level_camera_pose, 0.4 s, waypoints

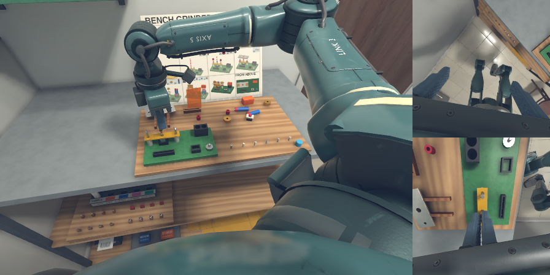R -122 340 384, -1 100 0, 39 1 -92, 5. L -361 102 68, 0 100 0, 76 0 65, 110. Base. Head -40 46. Camera 441, 0 72 70, 100 0 0
R470585346499600500539501408005 L410525267500600500576500565110 B500500500 E500500

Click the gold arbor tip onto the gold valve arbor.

R470584346500600500539500408000
